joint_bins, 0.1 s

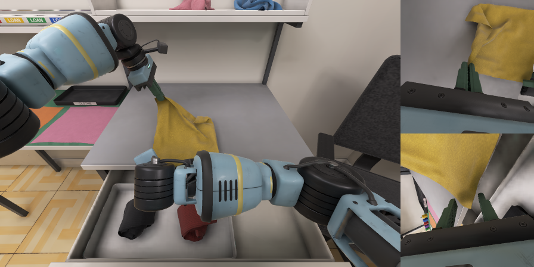R joints 106 1 -86 99 25 -83 151, 540 136 123, 68 27 -68, -52 -47 -71, 44. L joints 134 13 -90 35 108 -81 -68, 743 137 243, 16 -34 -93, -99 -3 -16, 2. Torso joints 258. Base. Head 0 42. Camera 242 0 524, 74 0 -67, 0 -100 0

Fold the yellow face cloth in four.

129 127 129 128 130 127 127 69 128 128 128 128 128 128 128 0 128 128 128 128 128 128
